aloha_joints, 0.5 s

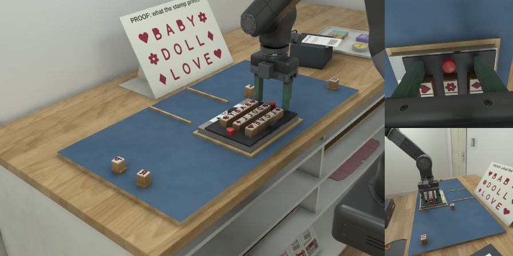R joints 7 33 103 0 43 85, 454 -117 55, 0 0 -100, -100 5 0, 69. Torso joints 459. Camera -111 864 604, 57 -67 -48, -77 -63 -4
[0.130, 0.584, 1.805, 0.005, 0.755, 1.488, 0.63, 0.459]

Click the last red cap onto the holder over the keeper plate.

[0.113, 0.442, 1.746, 0.004, 0.956, 1.506, 0.63, 0.459]
